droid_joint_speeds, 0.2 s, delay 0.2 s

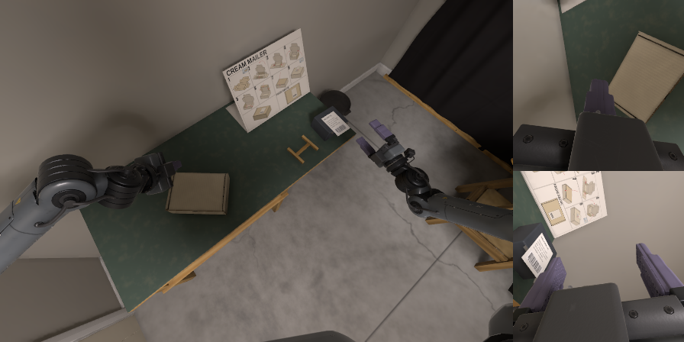R joints 53 67 -117 76 60 8 -1, 560 -455 249, 94 35 -4, 4 1 100, 94. L joints 48 57 -53 125 -67 -36 49, 494 196 319, 55 -24 -80, -83 -13 -54, 0. Torso joints 757. Base. Head -8 68. Camera 216 -8 885, 37 -5 -93, -14 -99 0

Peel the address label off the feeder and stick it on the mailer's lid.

[0.00, 0.00, 0.00, 0.00, 0.00, 0.00, 0.00, 0.00, 0.00, 0.00, 0.00, 0.00, 0.00, 0.00, 0.00, 1.00, 0.000, 0.020, -0.164, 0.17, 0.00, 0.00]
